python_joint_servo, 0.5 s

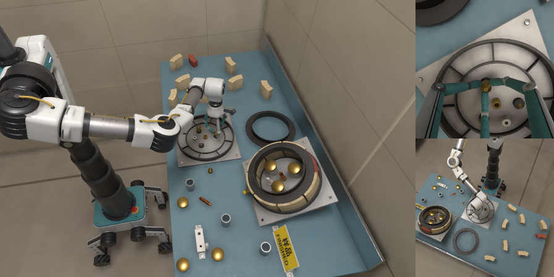R joints 67 6 -93 70 69 -77 -144, 603 66 39, 0 1 -100, -86 -52 0, 17, tips 0 -13 199, 15 8 199, -13 8 198. Torso joints 486. Base. Camera 448 -792 1086, 8 62 -78, 98 -18 -4
arm.servo_j([1.165, 0.111, -1.624, 1.225, 1.212, -1.343, -2.521])
arm.gripper.move(0.017)
arm.move_thumb(0.000, -0.013, 0.199)
arm.move_index(0.015, 0.008, 0.199)
arm.move_middle(-0.013, 0.008, 0.198)
torso.move(0.486)
base.move(0.000, 0.000, 0.000)

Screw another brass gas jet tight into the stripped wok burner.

arm.servo_j([1.086, 0.109, -1.499, 1.222, 1.106, -1.420, -1.403])
arm.gripper.move(0.002)
arm.move_thumb(0.000, -0.002, 0.195)
arm.move_index(-0.006, -0.001, 0.191)
arm.move_middle(0.005, 0.000, 0.191)
